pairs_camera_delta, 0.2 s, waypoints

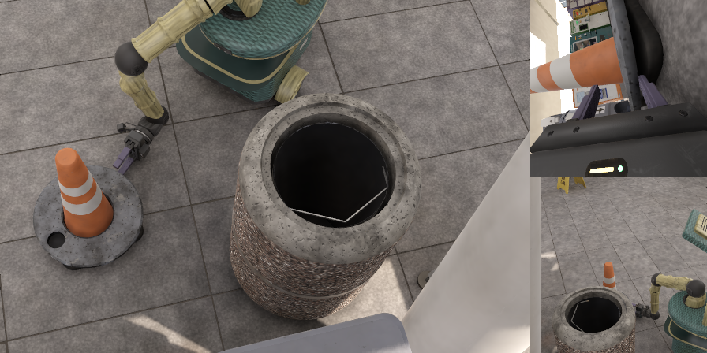R -466 -24 2275, -49 80 -35, -6 37 93, 67. Camera 2164, 8 -41 -91

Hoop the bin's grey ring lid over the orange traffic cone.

position x=+13 y=-23 z=+1 rotation rx=+0.0 ry=+0.0 rz=+0.0 grip=+40
